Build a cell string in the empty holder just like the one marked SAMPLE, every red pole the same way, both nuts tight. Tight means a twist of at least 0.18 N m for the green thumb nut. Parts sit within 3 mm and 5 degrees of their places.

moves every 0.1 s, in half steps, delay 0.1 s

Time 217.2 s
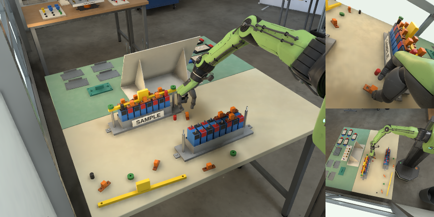C537 R519699524508599487401506485016t515525625i515569626m506543574r490540566e579600504

hold
R502518498508502503500
R504532498515506507500
R504534496515508509500
R504530496515508509500
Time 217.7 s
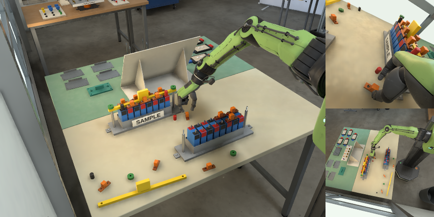C537 R520703524506600492401504487016t515525625i515569626m506543574r490540566e581602504

R502522498511506507500
R500516498507502505500
hold
hold
hold
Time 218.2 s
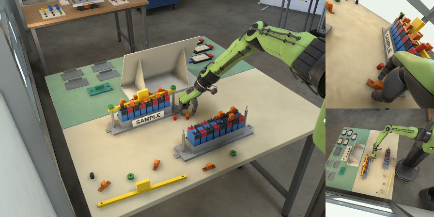C537 R520708523500600500400500491016t515525625i515569626m506543574r490540566e586606504

hold
R502500500
hold
R502500502
hold
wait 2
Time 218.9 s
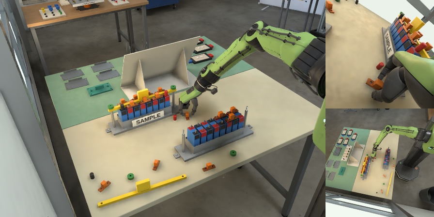C537 R520708524500600500400500491016t515525625i515569626m506543574r490540566e586606504

Rt500506500i500494500
hold
Rt500506500i500494500
Rt500506500i500494500
Rt500505500i501494500
Rt500505500i501493500
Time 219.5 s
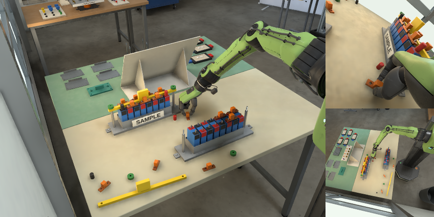C537 R520708524500600500400500491004t515533625i515561626m506543574r490540566e586606504

Rt501505498i501494498
Rt501511496i502488495m500500497r500501498
Rt502518493i503483493r500500497
Rt502519493i503483493m500500497r500500497
Rt502518494m500500497r500500497
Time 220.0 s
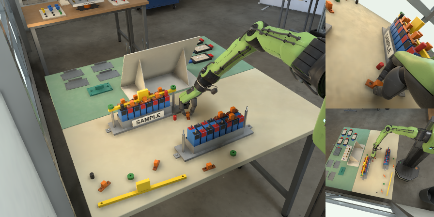C537 R520708524500600500400500491002t515534624i516559626m506544572r490540564e586606504

Rt502517494m500500497r500500497
R500496500m500500497r500500497
R498490500498500496500
R498476502491496493500m500500497r500501497
R496462504483492490500
